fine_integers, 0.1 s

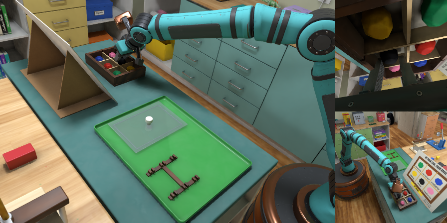R 854 -602 43, 32 -51 -80, 85 53 0, 31. Base. Camera 910 406 600, -22 -74 -63, -98 18 12
85356,-60233,4277,12306,22256,-4112,3061,0,0,0

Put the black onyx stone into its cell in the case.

85307,-60222,3789,12309,22264,-4113,0,0,-3,0
